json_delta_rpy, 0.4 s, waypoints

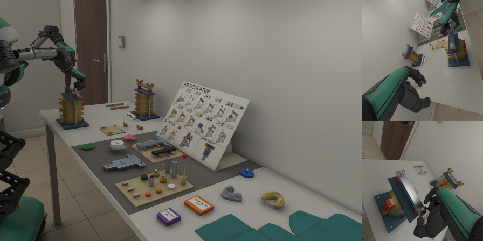R 454 -2 179, 0 0 -100, 59 80 0, 24, tips 17 20 106, 17 72 108, 6 44 72, -10 42 63, -22 39 56. L 369 350 263, 0 -1 -100, -86 51 0, 36, tips 15 -21 124, 24 -72 125, 7 -73 125, -10 -40 66, -21 -39 59. Base. Camera 650 -1449 513, 22 93 -31, 98 -21 6

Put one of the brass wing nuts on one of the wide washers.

{"right": {"position": {"x": -0.3, "y": 0.9, "z": 42.0}, "rotation": {"roll": 0.1, "pitch": 0.0, "yaw": 0.0}, "grip": 0.20, "thumb": {"thumb_x": 0.0, "thumb_y": 3.5, "thumb_z": 0.1}, "index": {"index_x": -0.2, "index_y": -0.9, "index_z": -0.1}, "middle": {"middle_x": 0.0, "middle_y": -0.1, "middle_z": 2.3}, "ring": {"ring_x": 0.1, "ring_y": -1.3, "ring_z": 2.7}, "little": {"little_x": 0.5, "little_y": 0.0, "little_z": 3.2}}, "left": {"position": {"x": -0.3, "y": 0.0, "z": 0.4}, "thumb": {"thumb_x": 0.2, "thumb_y": 0.3, "thumb_z": 0.0}, "index": {"index_x": 0.0, "index_y": -0.1, "index_z": 0.0}, "middle": {"middle_x": 0.0, "middle_y": -0.1, "middle_z": 0.0}, "ring": {"ring_x": 0.0, "ring_y": 0.0, "ring_z": -0.5}, "little": {"little_x": 0.0, "little_y": 0.3, "little_z": -0.2}}, "base": {"forward": 0.0, "left": -0.1, "turn_left": 0.0}}
